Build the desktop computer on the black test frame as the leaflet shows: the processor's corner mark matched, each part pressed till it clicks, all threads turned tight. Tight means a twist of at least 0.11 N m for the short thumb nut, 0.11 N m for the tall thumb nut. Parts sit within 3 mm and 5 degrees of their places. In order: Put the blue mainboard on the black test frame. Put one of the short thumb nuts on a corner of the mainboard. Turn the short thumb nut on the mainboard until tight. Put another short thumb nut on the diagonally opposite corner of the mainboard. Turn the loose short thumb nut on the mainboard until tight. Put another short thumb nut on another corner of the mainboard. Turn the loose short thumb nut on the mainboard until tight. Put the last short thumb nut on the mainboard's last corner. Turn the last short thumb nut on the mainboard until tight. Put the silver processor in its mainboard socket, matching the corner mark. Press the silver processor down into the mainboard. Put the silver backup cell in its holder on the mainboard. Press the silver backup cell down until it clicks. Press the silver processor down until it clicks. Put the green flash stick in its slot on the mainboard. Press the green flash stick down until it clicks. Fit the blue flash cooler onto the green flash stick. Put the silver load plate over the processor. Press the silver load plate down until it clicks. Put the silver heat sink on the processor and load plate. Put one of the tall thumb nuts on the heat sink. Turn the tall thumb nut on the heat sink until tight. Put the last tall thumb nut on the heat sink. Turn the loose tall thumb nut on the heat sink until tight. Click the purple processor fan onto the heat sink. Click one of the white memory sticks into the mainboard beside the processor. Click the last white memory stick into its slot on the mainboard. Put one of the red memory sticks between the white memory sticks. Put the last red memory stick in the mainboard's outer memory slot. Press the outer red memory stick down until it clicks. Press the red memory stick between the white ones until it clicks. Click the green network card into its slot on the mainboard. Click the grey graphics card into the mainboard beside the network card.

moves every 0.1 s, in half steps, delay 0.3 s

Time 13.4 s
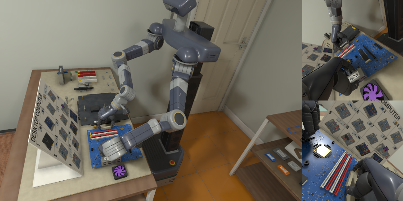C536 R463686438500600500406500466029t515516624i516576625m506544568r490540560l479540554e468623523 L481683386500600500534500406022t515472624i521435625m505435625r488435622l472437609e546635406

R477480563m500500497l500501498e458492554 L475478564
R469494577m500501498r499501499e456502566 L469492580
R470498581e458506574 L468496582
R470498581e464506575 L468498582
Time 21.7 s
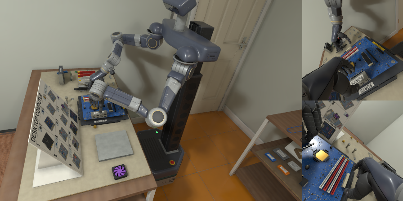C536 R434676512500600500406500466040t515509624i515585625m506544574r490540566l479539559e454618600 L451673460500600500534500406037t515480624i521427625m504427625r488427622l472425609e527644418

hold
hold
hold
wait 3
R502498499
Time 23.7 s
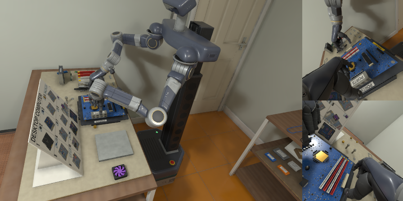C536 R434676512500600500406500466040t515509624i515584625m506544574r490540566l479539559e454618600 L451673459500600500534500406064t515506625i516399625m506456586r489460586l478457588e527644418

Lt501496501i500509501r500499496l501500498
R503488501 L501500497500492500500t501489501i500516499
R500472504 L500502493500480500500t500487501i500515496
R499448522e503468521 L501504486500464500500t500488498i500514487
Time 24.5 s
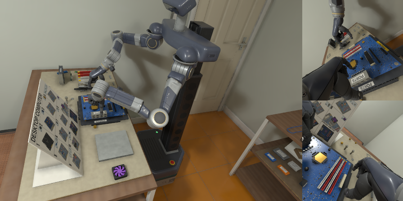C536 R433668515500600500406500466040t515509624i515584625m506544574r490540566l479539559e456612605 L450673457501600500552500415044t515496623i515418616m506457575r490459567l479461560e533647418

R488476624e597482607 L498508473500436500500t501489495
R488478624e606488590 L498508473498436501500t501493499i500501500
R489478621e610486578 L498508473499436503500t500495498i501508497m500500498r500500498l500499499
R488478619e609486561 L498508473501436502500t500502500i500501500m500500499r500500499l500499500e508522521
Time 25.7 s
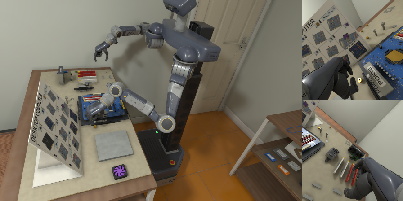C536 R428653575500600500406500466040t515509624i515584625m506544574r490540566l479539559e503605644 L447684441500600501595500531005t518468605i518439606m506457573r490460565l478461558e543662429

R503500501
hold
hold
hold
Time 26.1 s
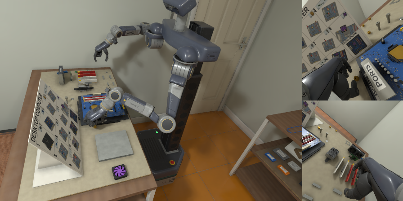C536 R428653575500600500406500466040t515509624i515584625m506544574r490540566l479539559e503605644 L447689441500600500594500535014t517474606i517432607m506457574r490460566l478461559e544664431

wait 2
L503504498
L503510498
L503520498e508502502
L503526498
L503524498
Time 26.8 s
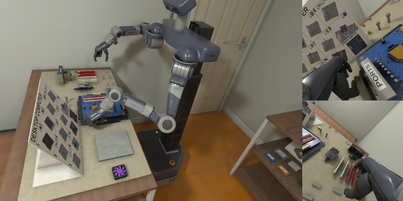C536 R428653575500600500406500466040t515509624i515584625m506544574r490540566l479539559e503605644 L447690441500600500594500534014t517474606i517432607m506457574r490460566l478461559e544664431

L503516501
L500506500
hold
hold
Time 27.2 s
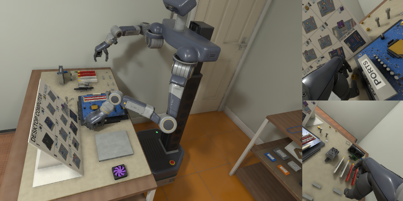C536 R428653575500600500406500466040t515509624i515584625m506544574r490540566l479539559e503605644 L447695440500600500594500534014t517474606i517432607m506457574r490460566l478461559e546665433

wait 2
Lt500495500i500505500
hold
Li501505500
Li501505500
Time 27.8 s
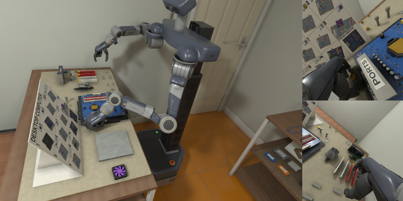C536 R428653575500600500406500466040t515509624i515584625m506544574r490540566l479539559e503605644 L447696440500600500594500534013t517473606i517433608m506457574r490460566l478461559e546665433

Li500505500
Lt500499500i500505500
Lt500497500i500505500
Lt500500499i500501499
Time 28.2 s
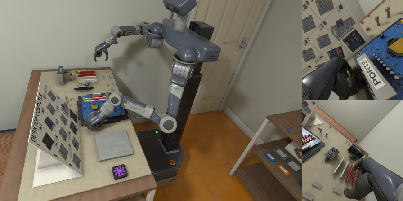C536 R428653575500600500406500466040t515509624i515584625m506544574r490540566l479539559e503605644 L447696440500600500594500534006t517469606i518439608m506457574r490460566l478461559e546665433

Lt501497498i501503498m500500498r500500498l501500499
Lt501495497i501505496m500500497r500500497l501500497
L503494501i501505497m500500497r500500497
L503482501t500495498i501507497m500500497r500500497l501500497
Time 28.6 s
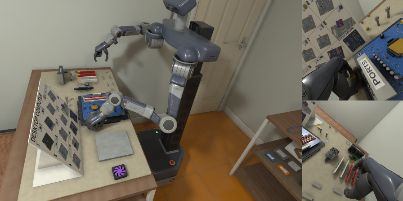C536 R428653575500600500406500466040t515509624i515584625m506544574r490540566l479539559e503605644 L447696440500600500594500534004t517469606i518441608m506457574r490460566l478461559e546665433

L503460501m500500497r500500497
L503438501m500500497r500500497l500500498
L505424513500502500500m500500497r500500497l500500498e474474472
L508418533500506500500e467470473
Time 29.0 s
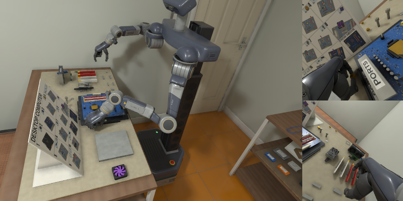C536 R428653575500600500406500466040t515509624i515584625m506544574r490540566l479539559e503605644 L447691441500600500594500534003t518467606i518441608m506457570r490460562l479460555e545665432

L513432560500512500500m500500497r500499497l500499498e467480487
L518458587501516502500e472492503
L521480604501518502500m500500497l500499498e473502514
L523494612500520500500m500499498r500499499l500499499e472504519
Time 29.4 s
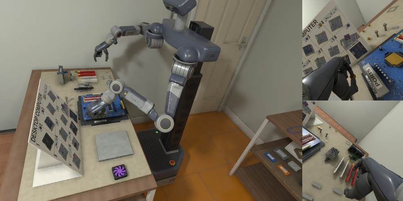C536 R428653575500600500406500466040t515509624i515584625m506544574r490540566l479539559e503605644 L449675448500600500595500530003t518467606i518441608m506457566r490460559l479460553e539659427

L524498614500522500500e469504523
L524500614500522500500e466504525
L524500614501520502500m500499499r499499499e461502528
L524500614501520502500e456498531
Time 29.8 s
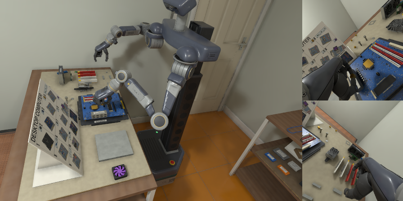C536 R428653575500600500406500466040t515509624i515584625m506544574r490540566l479539559e503605644 L454673472499600500599501515003t518467606i518441608m506456563r490458557l478459551e532660431

L523500612501522502500e453496535
L523498612500522500500e448492541
L524504609500520500500e450492544
L522514603501518502500e460496545
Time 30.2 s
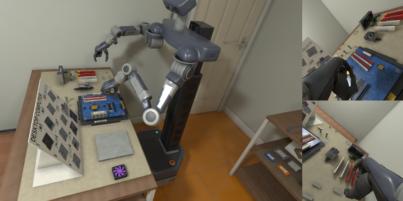C536 R428653575500600500406500466040t515509624i515584625m506544574r490540566l479539559e503605644 L459673497498600500600502499004t518467606i518441608m506455563r490458556l478459551e523660438

L517530583501516502500
L512550551501510502500
L507552524503504501500
L505538509
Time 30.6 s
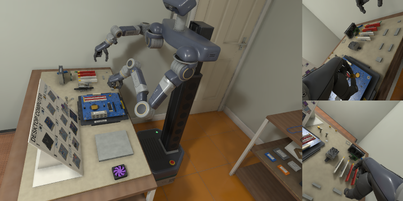C536 R428653575500600500406500466040t515509624i515584625m506544574r490540566l479539559e503605644 L463676520497600499599502485004t518467606i518441608m506455562r490458556l478459551e514659448

L503520501500502500500
hold
hold
hold
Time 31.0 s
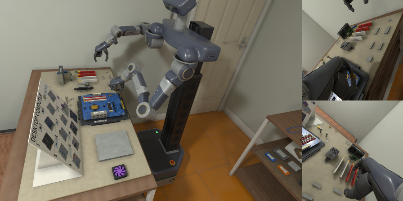C536 R428653575500600500406500466040t515509624i515584625m506544574r490540566l479539559e503605644 L464685523498600500598502483004t518467606i518441608m506455562r490458556l478459551e518662449

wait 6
L502500496
hold
hold
hold
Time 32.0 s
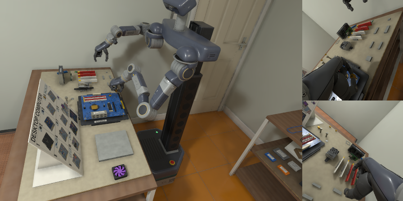C536 R428653575500600500406500466040t515509624i515584625m506544574r490540566l479539559e503605644 L464685523498600500598502483004t518467606i518441608m506455562r490458556l478459551e518662449

L502500499
L502502499
L501506497501500502500
L502510496
L503510498
L503510501
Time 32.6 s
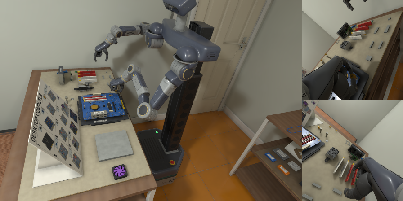C536 R428653575500600500406500466040t515509624i515584625m506544574r490540566l479539559e503605644 L464686522497600500598503483004t518467606i518441608m506455562r490458556l478459551e519663449

L502508499
L502504499
hold
hold
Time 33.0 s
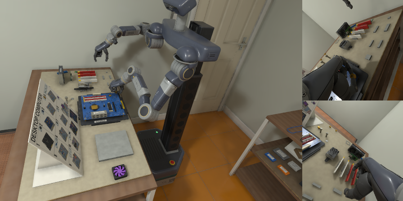C536 R428653575500600500406500466040t515509624i515584625m506544574r490540566l479539559e503605644 L464688522497600500598503483004t517467606i518441608m506455562r490458556l478459551e521664449

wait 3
Lt500498499i501504498
Lt500500499i500501500
Lt500502500i500499500
Lt500503501i500497500
Lt500503501i500496500
Lt500502500
Li499498500m500500501r500500501l500500501
Lt500499500m500501505r500501502
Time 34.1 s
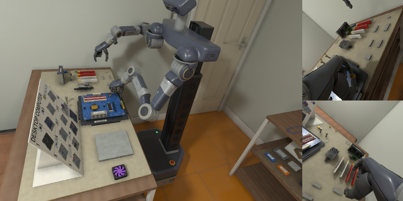C536 R428653575500600500406500466040t515509624i515584625m506544574r490540566l479539559e503605644 L464689522497600500598503483007t517469606i518439608m506455562r490458556l478459551e521664449

L502500492499500498500t500499500m500502507r500502506l501502505e498496492
L500504477500500496500m500502508r500501504l500501503e502496485
L506506475500500496500m500500506l501503504e512500486
L521502485m500500504r500500502l501502503
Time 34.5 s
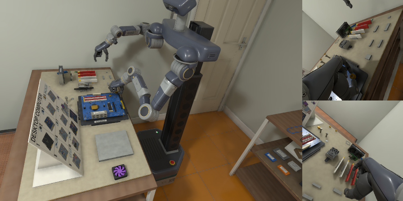C536 R428653575500600500406500466040t515509624i515584625m506544574r490540566l479539559e503605644 L464689522497600500598502483009t518470606i518436608m506456567r490459559l478459553e521663448

L523498503l501501503
L510498520m500500502r500500502
L504500530r500500502
L513500534r500500502l500499501
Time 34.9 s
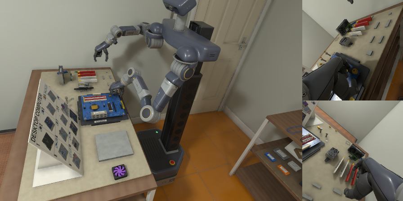C536 R428653575500600500406500466040t515509624i515584625m506544574r490540566l479539559e503605644 L467690519499600500598501483008t518470606i517436608m506457573r490460563l479462558e524664446

L504500530i501503498r500500502
L473500521i501506497
L462498502
L481498481i500501500
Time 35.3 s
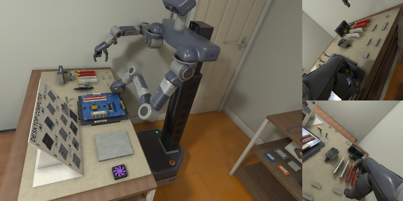C536 R427653575500600500406500466040t515509624i515584625m506544574r490540566l479539559e503605644 L467690525500600500598500483009t518470606i517434609m506457574r490459565l478461559e520664450

L494500466i500499501e511500479
L488500461500498500500e509498476
L497500464t495497499e516502481
L525500471t494496498e533512485
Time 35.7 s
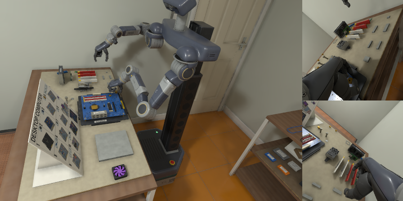C536 R428653575500600500406500466040t515509624i515584625m506544574r490540566l479539559e503605644 L462690524500600500598500482010t522472607i518436607m506457574r490459566l478461559e518662450

L540500497t497497498
L523498519t500500499
L510498529t501501500
L515498533
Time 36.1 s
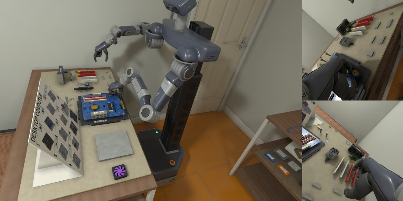C536 R427653574500600500406500466040t515509624i515584625m506544574r490540566l479539559e503605644 L466690519500600500599500483008t516470606i518436608m506457574r490459566l478461559e523664447

L504500530
L470500520i501506498
L461498500
L481498481i500501500
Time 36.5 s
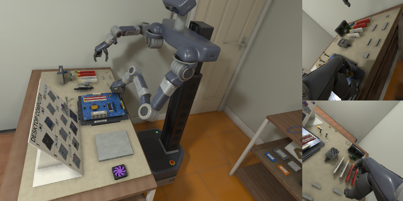C536 R427653575500600500406500466040t515509624i515584625m506544574r490540566l479539559e503605644 L467690525500600500599500483010t517470606i517434609m506457574r490459566l478461559e520664451

L495500468
L489500462t498497499i500499500e512498477
L499500463t496496499
L525500471t495495498
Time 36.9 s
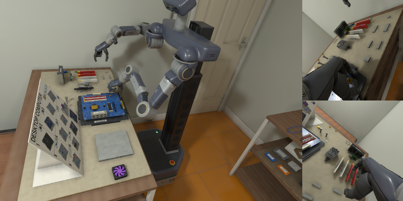C536 R428653575500600500406500466040t515509624i515584625m506544574r490540566l479539559e503605644 L462690524500600500598500483011t521473607i518436608m506457574r490459566l478461559e519663450

L540502497
L523498519t499500500
L510498529t501501500
L515498533i500501500
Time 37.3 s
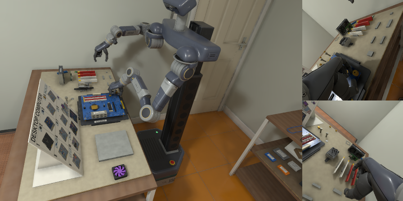C536 R427653574500600500406500466040t515509624i515584625m506544574r490540566l479539559e503605644 L466690519500600500599500483008t517469606i518436608m506457575r490459566l478461559e524665447

L503500528
L470500520i501506498
L461498500
L482498483i500501500e496492486
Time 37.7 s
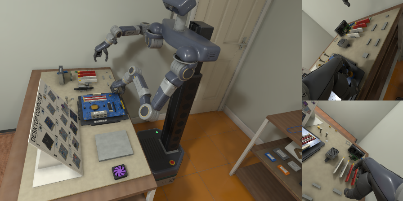C536 R427653575500600500406500466040t515509624i515584625m506544574r490540566l479539559e503605644 L467690525500600500599500483009t517470606i517434609m506457574r490459566l478461559e520664451

L495498468
L488500461t497498500
L499500463t495497499
L526500470t493495498
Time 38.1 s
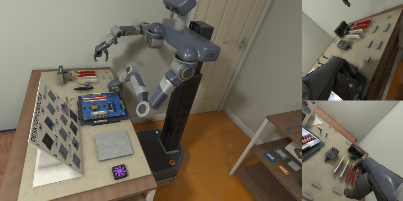C536 R428653575500600500406500466040t515509624i515584625m506544574r490540566l479539559e503604644 L462690524500600500598500482011t522472607i518436608m506457574r490459566l478461559e518663450

L539500495
L523498519t500500499
L511498531t502501500
L515500533
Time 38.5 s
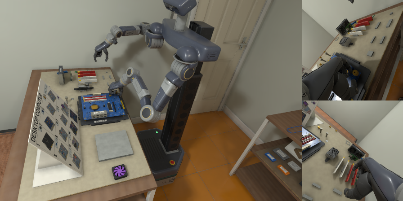C536 R427653574500600500406500466040t515509624i515584625m506544574r490540566l479539559e503605644 L466690519500600500599500483007t516469606i518436608m506457574r490459566l478461559e524665447

L504500530
L473500521i501505498
L462498502i501503498e471482501
L481498481i500501499
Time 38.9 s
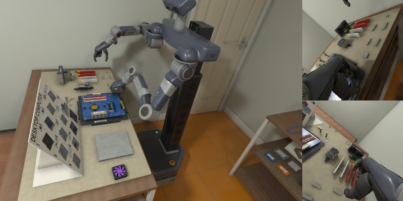C536 R427653575500600500406500466040t515509624i515584625m506544574r490540566l479539559e503605644 L467690525500600500599500483009t518470606i517434609m506457574r490459566l478461559e521665451

L504500472
L513500476i500499501
L511498484t496498499
L507498491t497498499
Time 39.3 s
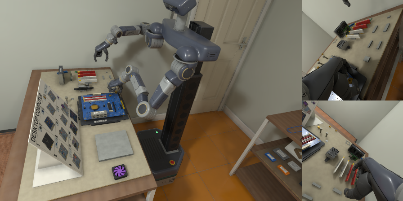C536 R428653575500600500406500466040t515509624i515584625m506544574r490540566l479539559e503605644 L463690524500600500599500483010t521472607i518436607m506457574r490459566l478461559e519663450

hold
Lt500500501
Lt501501501
Lt501501500
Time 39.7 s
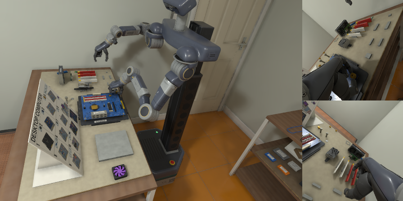C536 R428653575500600500406500466040t515509624i515584625m506544574r490540566l479539559e503605644 L464690522500600500599500483008t517470606i518436608m506457575r490459566l478461559e521664449

hold
hold
L500500488
L501500478
L515500482
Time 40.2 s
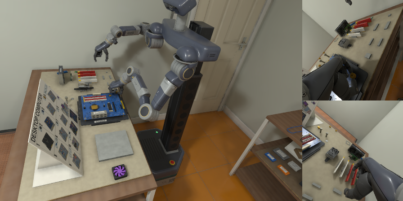C536 R428653575500600500406500466040t515509624i515584625m506544574r490540566l479539559e503605644 L464690522500600500599500483009t518470606i518436608m506457575r490459566l478461559e521664449

L526500493
L517498513
L504498526
L506500534i500501499
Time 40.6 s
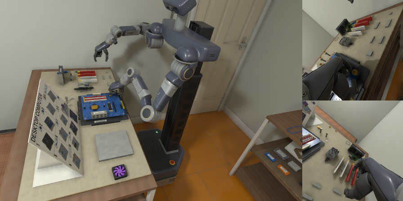C536 R428653575500600500406500466040t515509624i515584625m506544574r490540566l479539559e503605644 L466690519500600500599500483009t518470606i518436608m506457575r490459566l478461559e525666447

L513500534
L490498527i501505498e471488513
L461498512i501505498e462480507
L466498490i500501500
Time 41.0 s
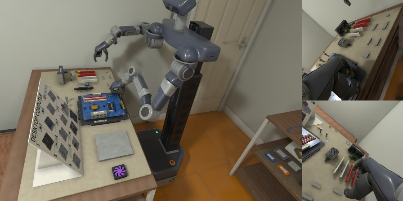C536 R427653575500600500406500466040t515509624i515584625m506544574r490540566l479539559e503605644 L467690525500600500599500483011t518470606i517432609m506457574r490459566l478461559e522665451

L492500475
L496500465
L491500461t496498499
L513500467t494497499
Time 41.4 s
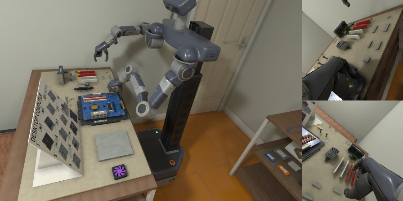C536 R428653575500600500406500466040t515509624i515584625m506544574r490540566l479539559e503605644 L462690525500600500598500483010t521472607i518436607m506457574r490459566l478461559e518663451

L536498478t493495498
L532500506t498498499
L514498527t501500500
L511498533
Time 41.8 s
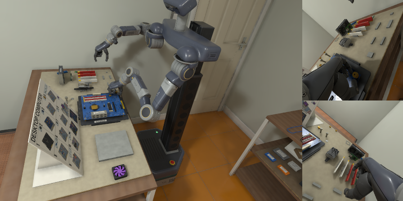C536 R427653575500600500406500466040t515509624i515584625m506544574r490540566l479539559e503605644 L465690519500600500599500483008t517470606i518436608m506457574r490459566l478461559e525666448

L513500534
L489500525e469486511
L461498512i501504498
L468498489i500501499
